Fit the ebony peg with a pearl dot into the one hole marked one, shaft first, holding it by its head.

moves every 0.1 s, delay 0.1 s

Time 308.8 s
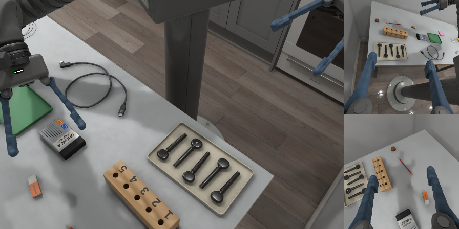C554 R437640332534566433412498453124e383642439 L565620379426558465445479581124e644640454

hold
L494506498
L486514496500499499500
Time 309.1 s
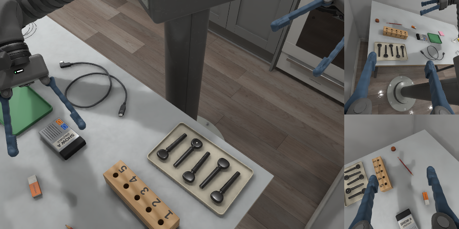C554 R437640332534566433412498453124e383642439 L565620379426558465445479581124e644640454

L474526493501499497500
L465536490501498496500
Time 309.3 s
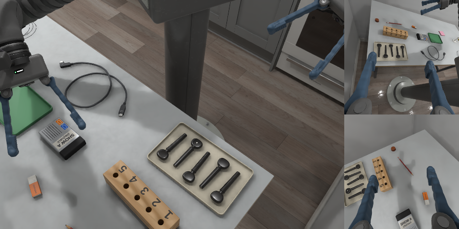C554 R437640332534566433412498453124e383642439 L562624378427559465445479581124e643642453

L459542487501498495500
L456546487501497494483
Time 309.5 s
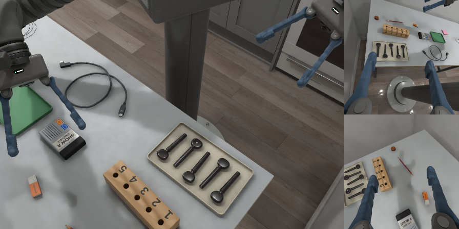C554 R437640332534566433412498453124e383641439 L555631376429561465443480580124e640644450

L456547487501497493500e475518480
L456548487502496492478e473518479
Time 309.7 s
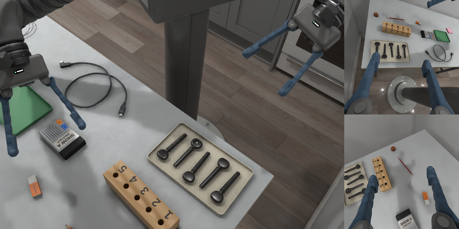C554 R437640332534566433412498453124e383641439 L548639374432564464441481579107e636647447

L457549487502496491500
L458550487502495490475
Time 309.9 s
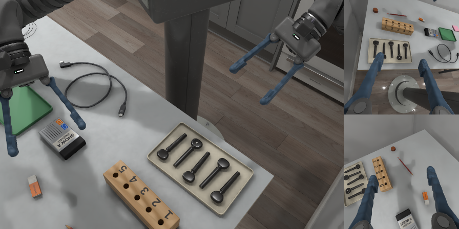C554 R437640332534566433412498453124e383641439 L540647372436568464439483577087e631650443

L459551488502495489500
L460552488502494488475
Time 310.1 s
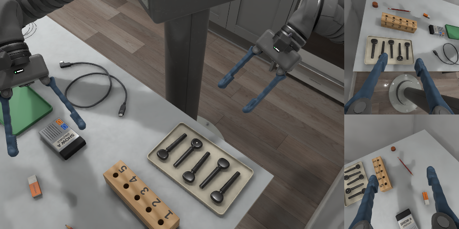C554 R437640332534566433412498453124e383641439 L533655369441572463436486575066e627651439

L462553489502494487500e476497471
L465555490503494486492e481485466
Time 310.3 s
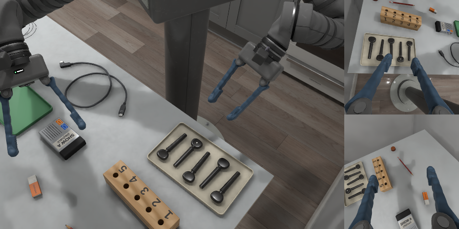C554 R437640332534566433412498453124e383641439 L525666367449577462432490573043e622652435

L471554491503494486500e486476464
L478550492503494487500e487473465
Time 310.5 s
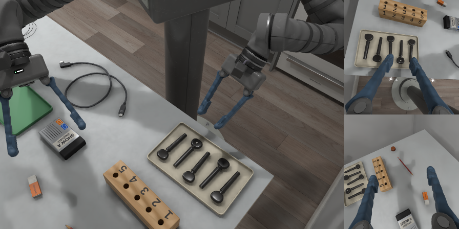C554 R437640332534566433412498453124e383641439 L521673366455581462430494571042e620649429

L486543495502495489500e490476472
L492534497501496492500e493480479
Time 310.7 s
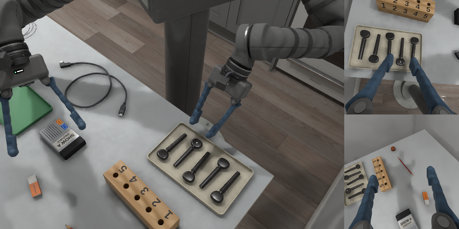C554 R437640332534566433412498453124e383641439 L518681365462584462427497568042e617644423

L496523498e497486487
L499513499
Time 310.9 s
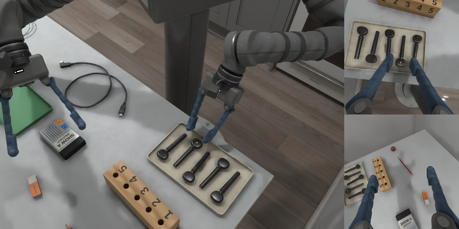C554 R437640332534566433412498453124e383641439 L517686364466586462426500567042e617642421

hold
hold
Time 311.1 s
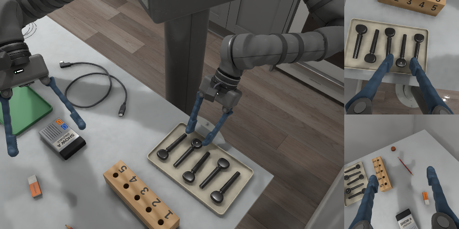C554 R437640332534566433412498453124e383641439 L517687365466586462426500567042e617641420

hold
L500501500
L499506499e500497498
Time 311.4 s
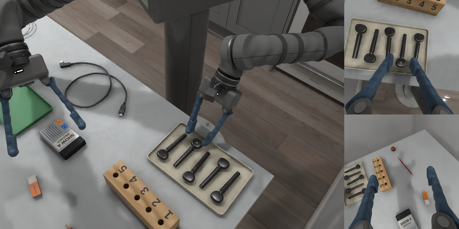C554 R437640332534566433412498453124e383642439 L517687365466586462426500567042e617641420

L499513499e501495497
L498518499e500498498
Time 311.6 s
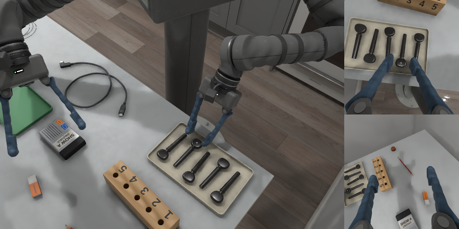C554 R437640332534566433412498453124e383642439 L517688364466586462426500567042e617640420

L498520499e498504501
L499518499
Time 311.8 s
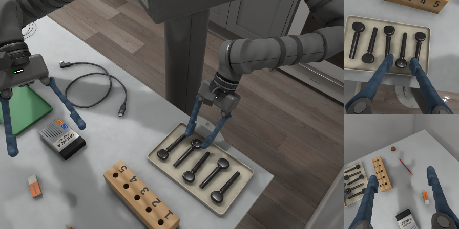C554 R437640332534566433412498453124e383642439 L517692364466586462426500567042e617640420

L499514499
L500510499
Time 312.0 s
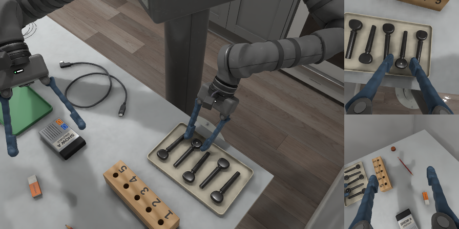C554 R437640332534566433412498453124e383642439 L517694364466586462426500567042e616642421

L500507500
L500504500
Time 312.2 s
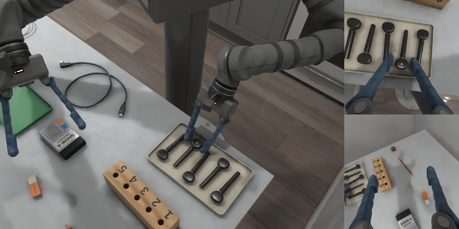C554 R437640332534566433412498453124e383642439 L517696364466586462426500567042e616643421

hold
hold
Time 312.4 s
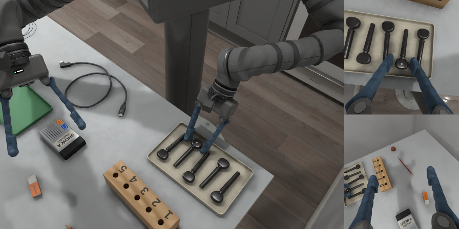C554 R437640332534566433412498453124e383642439 L517696364466586462426500567042e616643421

L500500500500500500485
hold
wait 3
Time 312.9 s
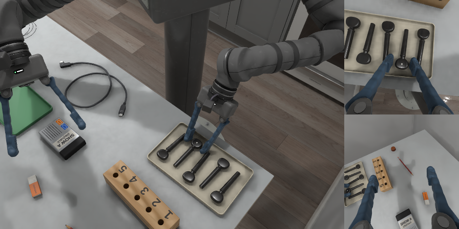C554 R437640332534566433412498453124e383642439 L517696364466586462426500567040e616643421

hold
hold
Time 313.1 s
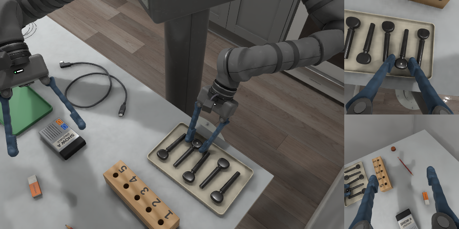C554 R437640332534566433412498453124e383642439 L517696364466586462426500567034e616643421

hold
L500500500500500500492
hold
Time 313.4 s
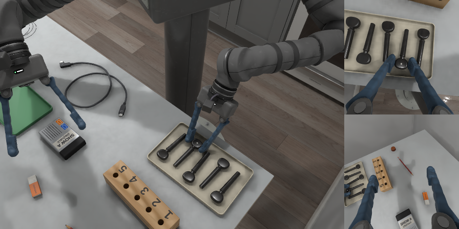C554 R437640332534566433412498453124e383642439 L517696364466586462426500567033e616643421

hold
L499492498
L498484496502499501500
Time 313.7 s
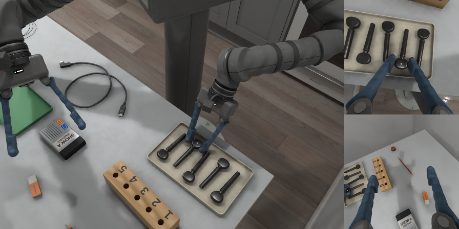C554 R437640332534566433412498453124e383642439 L517696364466586462426500567033e616643421

L497476492506494504500
L495472489511487507500
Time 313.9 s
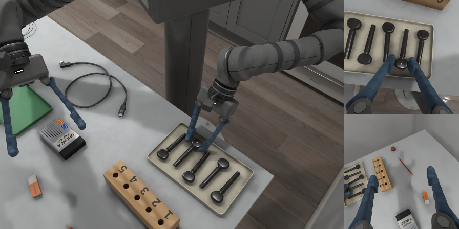C554 R437640332534566433412498453124e383642439 L516693363465586462425499566033e616641420

L493470484516481511500
L491469479519476513500
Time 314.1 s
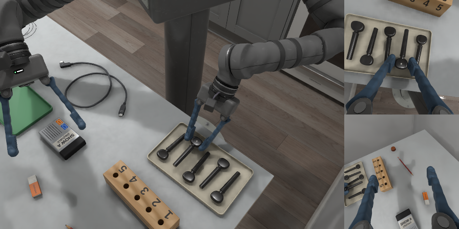C554 R437640332534566433412498453124e383642439 L515689361464587465421491560033e614640418

L490470476521474515500
L489472474522473515500
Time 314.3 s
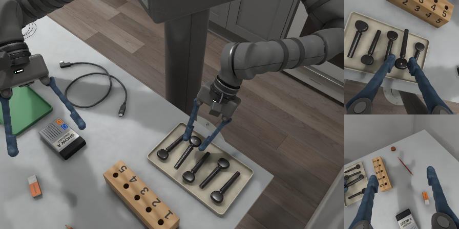C554 R437640332534566433412498453124e383641439 L513682357461588472413476543033e611639415

L489474473522473515500
L488476471521473515500
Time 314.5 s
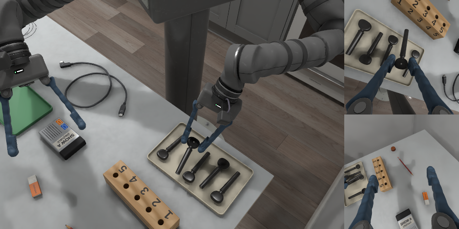C554 R437640332534566433412498453124e383641439 L512678352458588477410464525033e607639413

L488478471521472516500
L488480470521472516500
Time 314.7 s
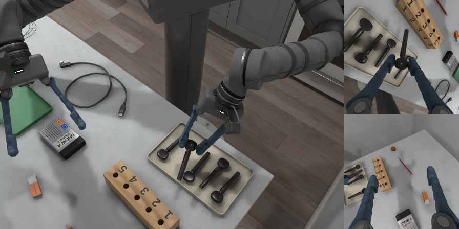C554 R437640332534566433412498453124e383641439 L510674347454586481411454506033e603639411

L488482470522472516500
L488484470522473516500
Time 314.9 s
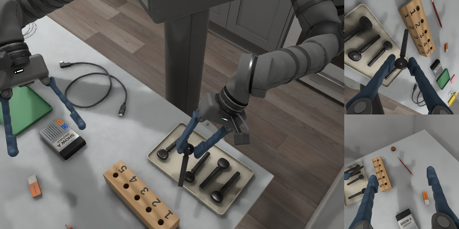C554 R437640332534566433412498453124e383641439 L508672344450585483415448491033e598639410

L487485470522473516500e470504492
L487486470521473515500e469503493
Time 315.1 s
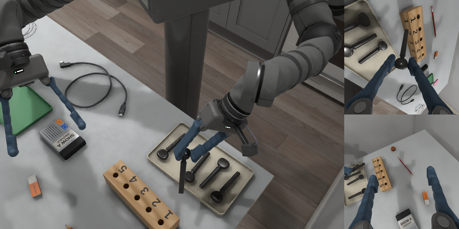C554 R437640332534566433412498453124e383641439 L506669339445582486423443471033e593640408

L487486470521473515500e471501493
L488487470521472515500e477495492
